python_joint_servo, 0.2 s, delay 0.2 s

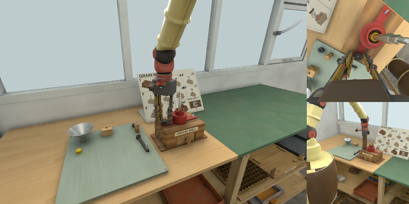R joints 24 31 29 79 0 41 54, 615 -256 112, -1 0 -100, -98 -22 1, 37. Torso joints 342. Base. Camera 231 163 428, 68 -63 -38, -69 -73 -2
arm.servo_j([0.413, 0.548, 0.503, 1.373, -0.002, 0.718, 0.936])
arm.gripper.move(0.037)
torso.move(0.342)
base.move(0.000, 0.000, 0.000)

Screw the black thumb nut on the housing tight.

arm.servo_j([0.416, 0.550, 0.503, 1.370, 0.006, 0.723, -0.048])
